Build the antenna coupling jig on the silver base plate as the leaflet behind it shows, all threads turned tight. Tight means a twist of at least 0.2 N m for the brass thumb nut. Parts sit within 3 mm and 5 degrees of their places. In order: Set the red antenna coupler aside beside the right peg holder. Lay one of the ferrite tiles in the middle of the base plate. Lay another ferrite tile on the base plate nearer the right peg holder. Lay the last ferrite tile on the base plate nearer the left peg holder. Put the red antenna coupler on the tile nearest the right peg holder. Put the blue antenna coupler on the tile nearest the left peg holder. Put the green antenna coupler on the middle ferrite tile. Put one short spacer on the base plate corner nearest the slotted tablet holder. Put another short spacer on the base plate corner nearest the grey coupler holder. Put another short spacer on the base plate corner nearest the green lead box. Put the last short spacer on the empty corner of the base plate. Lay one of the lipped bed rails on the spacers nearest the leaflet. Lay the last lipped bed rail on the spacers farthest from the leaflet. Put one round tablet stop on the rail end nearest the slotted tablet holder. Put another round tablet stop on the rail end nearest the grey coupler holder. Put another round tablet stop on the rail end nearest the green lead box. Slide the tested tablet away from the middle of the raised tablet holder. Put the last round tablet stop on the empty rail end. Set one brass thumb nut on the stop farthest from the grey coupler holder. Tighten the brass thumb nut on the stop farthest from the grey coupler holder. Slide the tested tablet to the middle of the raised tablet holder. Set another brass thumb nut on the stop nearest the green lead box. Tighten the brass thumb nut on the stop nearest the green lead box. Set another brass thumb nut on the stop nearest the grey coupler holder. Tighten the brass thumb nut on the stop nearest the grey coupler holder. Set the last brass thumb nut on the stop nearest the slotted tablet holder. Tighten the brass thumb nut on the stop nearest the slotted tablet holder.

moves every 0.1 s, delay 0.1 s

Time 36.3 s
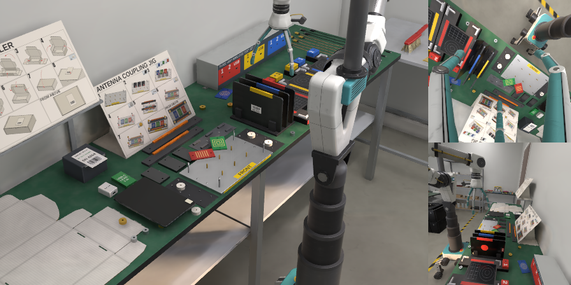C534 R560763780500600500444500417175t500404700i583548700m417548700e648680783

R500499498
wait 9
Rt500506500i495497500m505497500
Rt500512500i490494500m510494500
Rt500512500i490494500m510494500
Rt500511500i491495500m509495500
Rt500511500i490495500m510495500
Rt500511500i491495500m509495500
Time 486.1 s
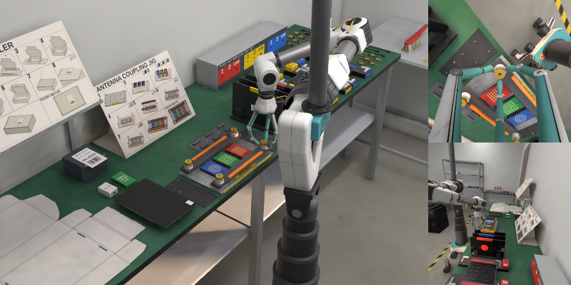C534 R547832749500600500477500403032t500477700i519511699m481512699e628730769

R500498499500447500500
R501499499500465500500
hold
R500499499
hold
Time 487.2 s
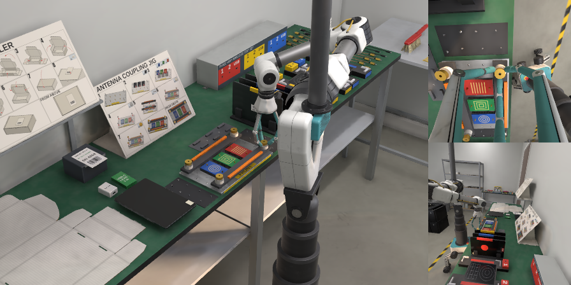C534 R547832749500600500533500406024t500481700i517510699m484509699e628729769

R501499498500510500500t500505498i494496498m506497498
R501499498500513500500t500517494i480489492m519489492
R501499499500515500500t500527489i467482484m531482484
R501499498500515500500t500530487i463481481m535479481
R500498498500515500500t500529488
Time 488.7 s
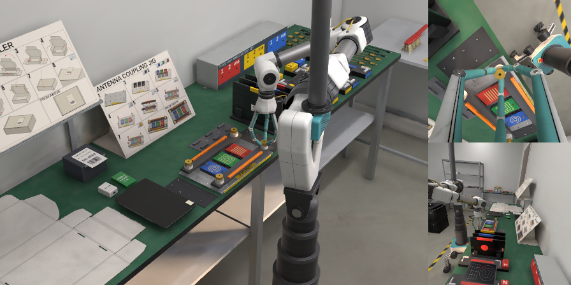C534 R547832749500600500474500403018t500485698i516503698m489511699e628728769

R500498497500516500500i457495482m528467481
R500498497500515500500
R500498498500511500500i457497482m527466481
hold
Ri457498482m527465481
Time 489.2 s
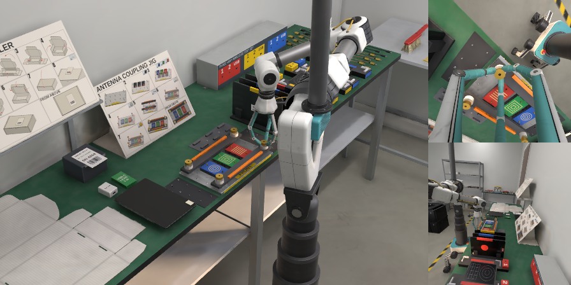C534 R547832749500600500458500409018t500485698i515504698m488511699e628728769

hold
Rt501527490i457499482m527464480
hold
Rt500514495i479495492m517485492
R499498498t500500499i500499500m501500500
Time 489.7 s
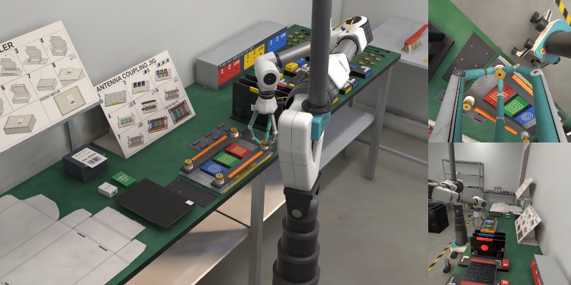C534 R548832749500600500457500410019t500485698i515505698m487510699e628728769

Rt500499500i501500500m500501500
Rt500499500i501501500m498500500
R500493498i500502500m498500500
R500485498m499500500e507497496
R500472498t500495500i504505500m494503500e511495493
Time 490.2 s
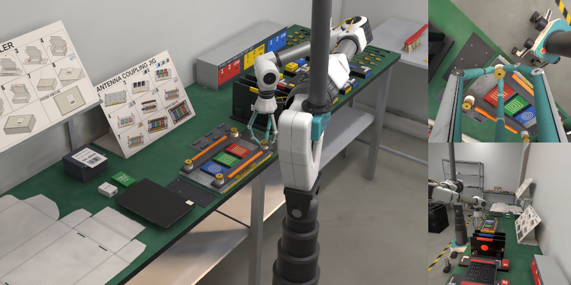C534 R547831749500600500457500410024t500482698i518505699m485512699e628728769

R500458498t500486500i510510500m489505500
R498446496t500481501i514511500m485506500
R492436492t500484501i513509500m485506500
R484436486i508505500
R476444479
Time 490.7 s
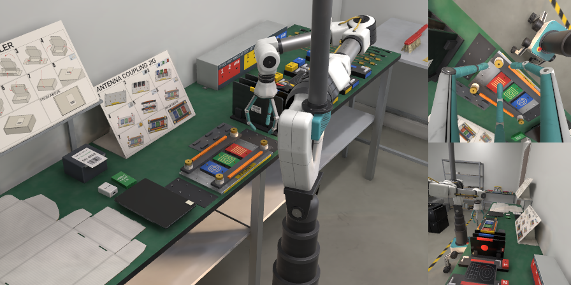C534 R546812748499600500457500410063t500461699i533518699m468519699e632726767

R471456476
R471467475
R475476479
R481484483
R488490488
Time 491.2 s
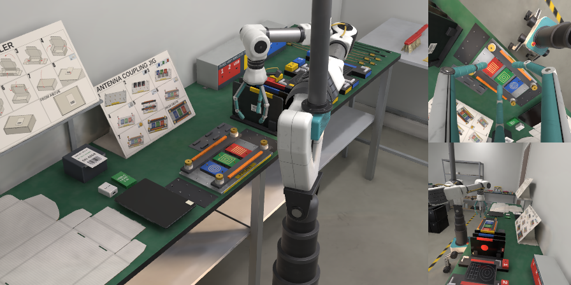C534 R535797740500600500457500410067t500460699i535519699m465520699e616737776

R494494492
hold
hold
hold
hold
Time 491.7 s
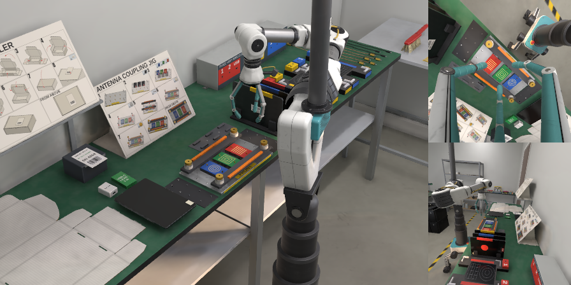C534 R533795738500600500457500410067t500460699i535519699m465520699e609741778

hold
hold
hold
hold
hold
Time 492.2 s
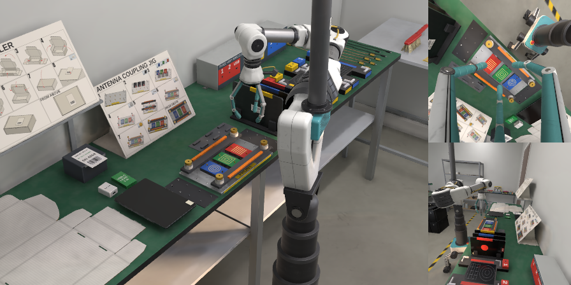C534 R533795738500600500457500410067t500460699i535519699m465520699e609741778

done
